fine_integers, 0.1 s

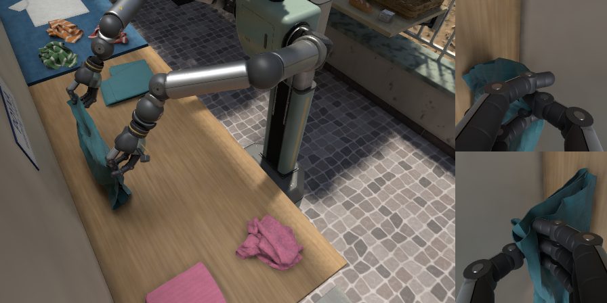R 828 -190 1104, 67 0 -75, -75 1 -67, 1, tips 0 -7 143, 23 11 146, 0 12 145, -23 12 147. L 825 193 1103, 67 0 -74, 74 0 67, 0, tips 0 -1 140, 23 15 138, 0 -16 148, -23 13 139. Base. Camera 856 879 1898, -35 -53 -77, -83 56 -1
82768,-18989,110383,-17896,18029,-6811,70,0,-664,14267,2303,1123,14620,0,1176,14542,-2303,1189,14678,82482,19281,110283,17993,17921,6914,0,0,-126,13971,2303,1502,13800,0,-1569,14825,-2303,1343,13930,0,0,0

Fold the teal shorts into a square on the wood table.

80870,-19030,108587,-17700,17829,-7047,0,0,426,13748,2303,1150,14631,0,-417,13784,-2303,1092,14646,80556,19369,108385,17794,17723,7148,0,0,-1918,12661,2303,1531,13778,0,984,13789,-2303,1494,13837,8,5,0
